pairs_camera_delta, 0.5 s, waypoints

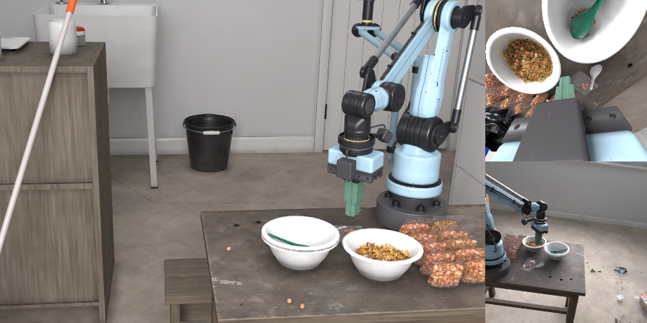R 218 92 1289, 1 93 37, -79 -22 57, 0. Camera 597, 3 -95 -32

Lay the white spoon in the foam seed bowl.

position x=-26 y=+8 z=+49 rotation rx=-1.8 ry=+4.5 rz=+3.2 grip=+40
